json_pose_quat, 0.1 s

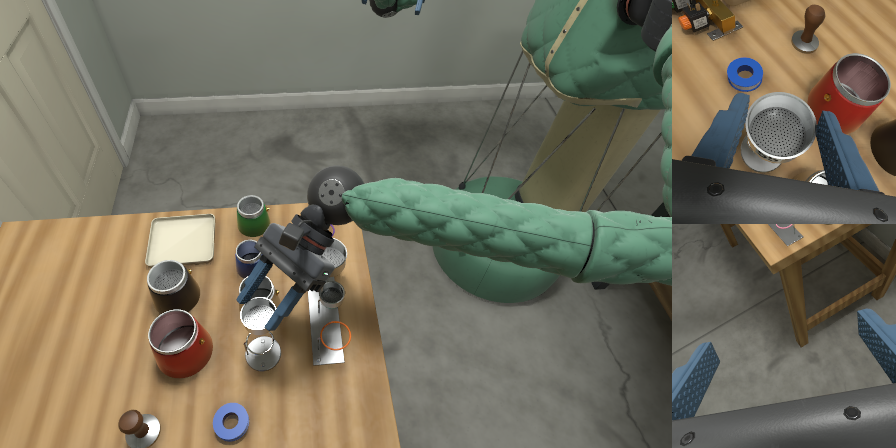R 592 -5 278, 37 69 -61, 89 -45 3, 110. L 945 623 139, 65 50 -58, 60 -80 -1, 54. Camera 903 950 757, -13 -60 -79, -98 18 3
{"right": {"position": [0.592, -0.005, 0.278], "rotation": [0.217, -0.761, -0.477, -0.382], "gripper": 0.110}, "left": {"position": [0.945, 0.623, 0.139], "rotation": [0.150, -0.843, -0.279, -0.434], "gripper": 0.054}}

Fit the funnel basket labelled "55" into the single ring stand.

{"right": {"position": [0.592, -0.004, 0.278]}, "left": {"position": [0.951, 0.634, 0.128], "rotation": [0.150, -0.841, -0.284, -0.437], "gripper": 0.050}}
